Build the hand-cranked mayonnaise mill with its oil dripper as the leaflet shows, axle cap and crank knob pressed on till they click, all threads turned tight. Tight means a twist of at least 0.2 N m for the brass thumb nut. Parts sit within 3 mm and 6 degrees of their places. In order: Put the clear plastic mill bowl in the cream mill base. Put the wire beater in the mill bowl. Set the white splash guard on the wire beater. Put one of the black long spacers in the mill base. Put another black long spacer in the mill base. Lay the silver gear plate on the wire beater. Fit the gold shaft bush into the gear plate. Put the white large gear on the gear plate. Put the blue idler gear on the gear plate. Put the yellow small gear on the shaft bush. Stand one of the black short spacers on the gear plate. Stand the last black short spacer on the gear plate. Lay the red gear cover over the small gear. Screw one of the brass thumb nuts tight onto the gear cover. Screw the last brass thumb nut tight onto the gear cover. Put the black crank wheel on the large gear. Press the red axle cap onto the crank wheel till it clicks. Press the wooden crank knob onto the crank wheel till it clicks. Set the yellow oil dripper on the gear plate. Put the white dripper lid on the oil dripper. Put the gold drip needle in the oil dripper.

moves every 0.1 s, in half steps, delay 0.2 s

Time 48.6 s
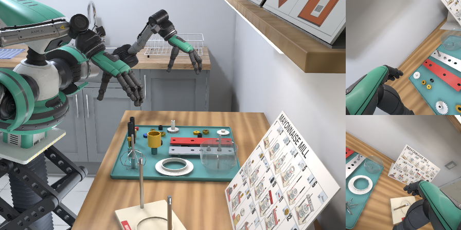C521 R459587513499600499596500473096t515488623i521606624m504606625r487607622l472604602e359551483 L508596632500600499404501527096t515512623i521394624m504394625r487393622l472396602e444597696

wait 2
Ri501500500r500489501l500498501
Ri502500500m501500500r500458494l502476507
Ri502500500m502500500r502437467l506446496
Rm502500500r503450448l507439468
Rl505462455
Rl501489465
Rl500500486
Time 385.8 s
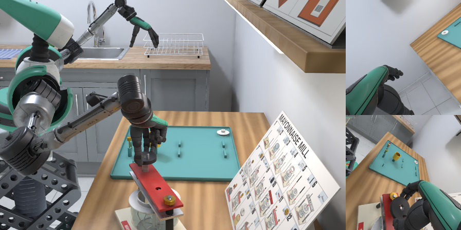C521 R478613477501600500530500595052t515512624i524579625m507579625r490542556l478542551e405607470 L464588723500600500400500506096t515512623i521394624m504394625r487393622l472396602e377594720

R499502501500484500500
R497504500500488500500
R497502500500500500500
R497502497500510500500
R499502496500518500500
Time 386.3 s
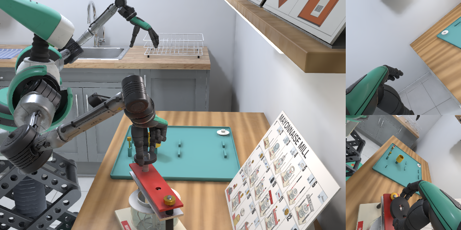C521 R478613477501600501521499598052t515512624i524579625m507579625r490542556l478542551e407605470 L464588723500600500400500506096t515512623i521394624m504394625r487393622l472396602e377594720

R499502496500522500500
R500502497500522500500
R501502499500518500500
R503502500501508501500
R503502500500496500500
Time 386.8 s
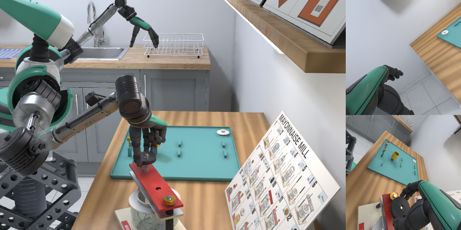C521 R478613476501600500535499594052t515512624i524579625m507579625r490542556l478542551e404607470 L464588723500600500400500506096t515512623i521394624m504394625r487393622l472396602e377594720

R501502501500488500500
R500504500500484500500
R500506500
R500510500
R500514500
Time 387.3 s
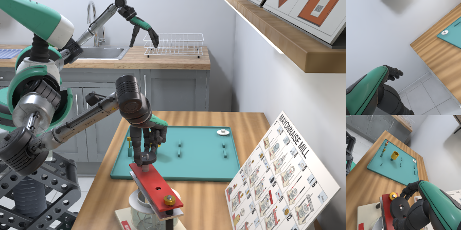C521 R478613476501600501532499595052t516512624i524579625m507579625r490542556l478542551e405606470 L464588723500600500400500506096t515512623i521394624m504394625r487393622l472396602e377594720

R500516500
R501512499
hold
hold
R501498499
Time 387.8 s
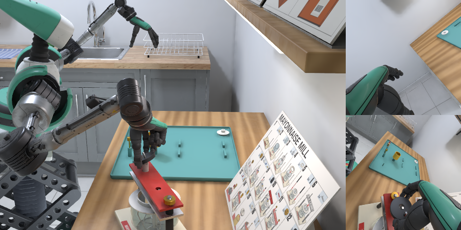C521 R478615477501600500530499595052t516512624i524578625m507578625r490542556l478542551e404607470 L464588723500600500400500506096t515512623i521394624m504394625r487393622l472396602e377594720

R501492499
R501492499500498500500
R503494500
R501496501500492500500
R500498503500486500500
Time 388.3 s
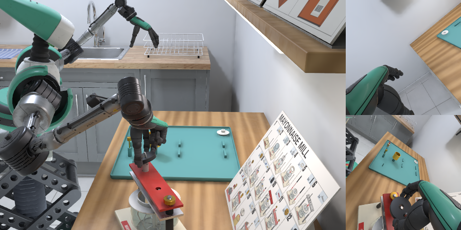C521 R478614476501600501530499595052t516512624i524578625m507578625r490542556l478542551e405606470 L464588723500600500400500506096t515512623i521394624m504394625r487393622l472396602e377594720

R500500503500486500500
R499500501500490500500
R497500500500500500500
R497500497500510500500
R497500497500518500500
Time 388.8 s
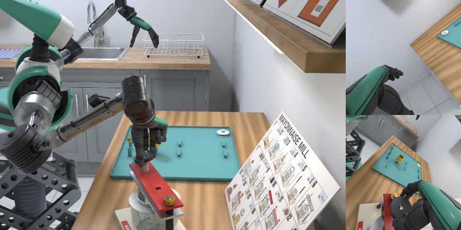C521 R478613477501600501521499598052t516512624i524578625m507578625r490542556l478542551e406605470 L464588723500600500400500506096t515512623i521394624m504394625r487393622l472396602e377594720

R500500497500522500500
R500500497500522500500
R501498499500518500500
R503498500500506500500
R503498500500494500500
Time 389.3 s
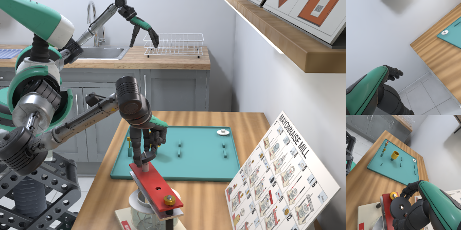C521 R478613476501600500535499594052t516512624i524578625m507578625r490542556l478542551e404607470 L464588723500600500400500506096t515512623i521394624m504394625r487393622l472396602e377594720

R501500501500486500500
R499500501500484500500
R499504501
R500506500500496500500
R500508500
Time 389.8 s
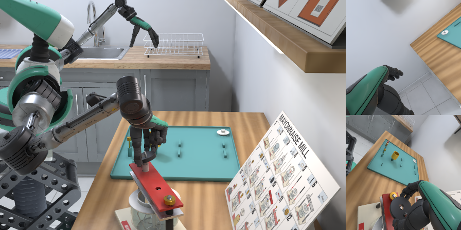C521 R478613476501600501531499595052t516512624i524578625m507578625r490542556l478542551e404606470 L464588723500600500400500506096t515512623i521394624m504394625r487393622l472396602e377594720

R500508500
R500506500t499516499r500501500
R500504500
hold
hold
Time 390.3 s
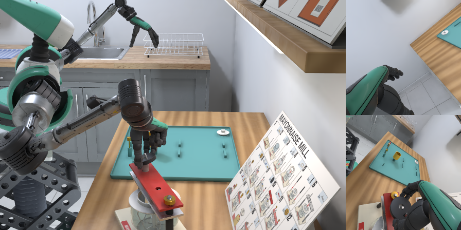C521 R478615477501600501530499595052t515512624i524578625m507578625r490542556l478542551e404606470 L464588723500600500400500506096t515512623i521394624m504394625r487393622l472396602e377594720

R500496500
R500490500
R500484500
R500482500
Rt502516498i499493500
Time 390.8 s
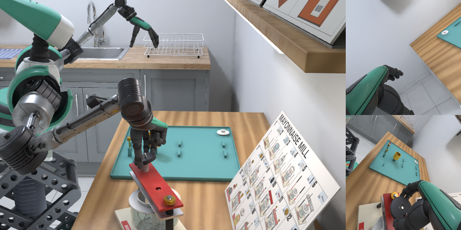C521 R478614477501600501530499595052t514512625i524578625m507578625r490543556l478542551e404606470 L464588723500600500400500506096t515512623i521394624m504394625r487393622l472396602e377594720

R500494500
R500498500
hold
R500500500499500501500
R501500501495500507500
